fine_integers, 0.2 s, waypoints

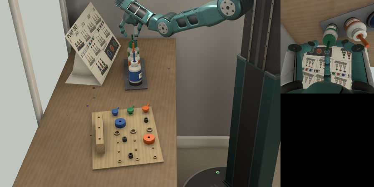R 200 -594 174, -2 -21 -98, 96 26 -8, 55, tips 0 -36 152, 31 18 152, -31 18 152. Base. Camera 1085 1072 1094, -40 -73 -56, -86 51 -5
20030,-59419,17446,18265,23986,-2783,5511,0,-3628,15221,3090,1784,15246,-3083,1780,15235,0,0,0

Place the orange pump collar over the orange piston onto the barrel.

20016,-59388,17702,18234,24029,-2772,5561,0,-3565,15214,3128,1791,15254,-3081,1763,15248,64,1,6
